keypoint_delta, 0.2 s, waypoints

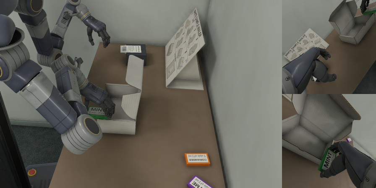R -137 787 879, 0 100 -1, 100 0 -9, 86, tips 15 -4 125, 21 96 125, 4 98 125, -13 98 122, -28 93 107. L -181 729 1313, 16 98 -7, -89 17 43, 62, tips 15 -8 124, 24 -85 125, 6 -85 125, -9 -41 66, -21 -39 60. Base. Camera 895, 3 62 78, 100 -4 0

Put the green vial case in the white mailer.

R502500549514500498484500507t500514502i500490501m500497500r500498500 L500500500496501502504499498t500500500m500500500r500500500l500500500 B500500500
